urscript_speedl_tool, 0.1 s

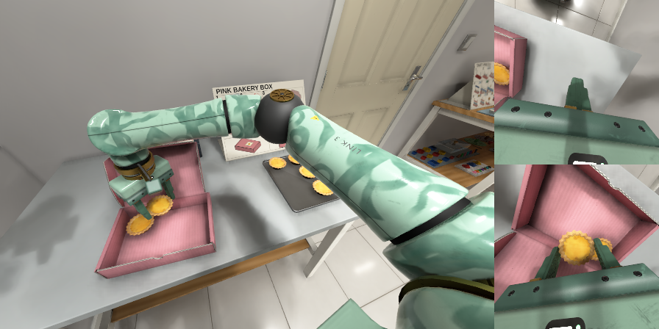R -230 358 263, 0 100 1, -52 0 -85, 62. L -470 331 102, 1 100 0, -92 1 -39, 0. Base. Head -28 40. Camera 454, 0 64 77, 100 0 0

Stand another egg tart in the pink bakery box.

speedl(in_tool([-0.004, -0.001, 0.117, 0.00, 0.00, 0.00]), a=5) # right
rq_move(114) # right
speedl(in_tool([0.000, 0.000, 0.000, 0.00, 0.00, 0.00]), a=5) # left
rq_move(254) # left
set_base([0.000, 0.000, 0.00])
set_head([0.00, 0.00])
